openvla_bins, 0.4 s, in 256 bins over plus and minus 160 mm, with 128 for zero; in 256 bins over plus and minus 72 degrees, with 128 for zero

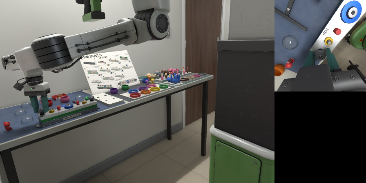R -438 82 888, 7 96 27, 99 -4 -12, 36. Base. Camera 1171, -7 -96 -27

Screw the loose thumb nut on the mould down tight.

128 128 128 122 40 103 98 128 128 128
